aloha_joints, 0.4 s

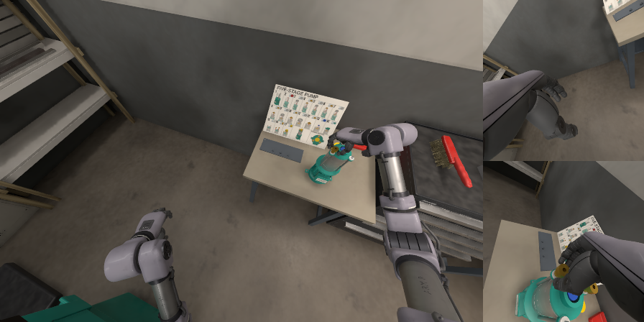R joints 24 42 92 57 -81 -22, 553 -472 1051, -1 -1 -100, 90 43 -1, 29, tips 15 25 125, 22 68 125, 5 69 125, -11 40 65, -27 38 59. L joints -15 -8 140 -7 -88 -9, 346 262 984, -1 6 -100, -100 2 1, 60, tips 15 -10 125, 24 -84 126, 5 -84 125, -14 -85 122, -36 -84 109. Torso joints 547. Base. Camera 225 -9 1643, 48 -7 -87, -14 -99 0
[-0.261, -0.132, 2.444, -0.115, -1.542, -0.150, 0.62, 0.015, -0.010, 0.125, 0.024, -0.084, 0.126, 0.005, -0.084, 0.125, -0.014, -0.085, 0.122, -0.036, -0.084, 0.109, 0.411, 0.742, 1.608, 0.996, -1.419, -0.381, 0.30, 0.015, 0.025, 0.125, 0.022, 0.068, 0.125, 0.005, 0.069, 0.125, -0.011, 0.040, 0.065, -0.027, 0.038, 0.059, 0.547, 0.000, 0.000, 0.000]

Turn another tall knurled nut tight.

[-0.262, -0.133, 2.445, -0.116, -1.543, -0.151, 0.62, 0.015, -0.009, 0.125, 0.024, -0.084, 0.126, 0.005, -0.084, 0.125, -0.014, -0.085, 0.122, -0.036, -0.084, 0.109, 0.780, 0.637, 1.104, 1.150, -1.868, -1.327, 0.18, 0.015, 0.031, 0.125, 0.022, 0.065, 0.126, 0.005, 0.062, 0.125, -0.011, 0.041, 0.065, -0.027, 0.038, 0.058, 0.547, 0.000, 0.000, 0.000]
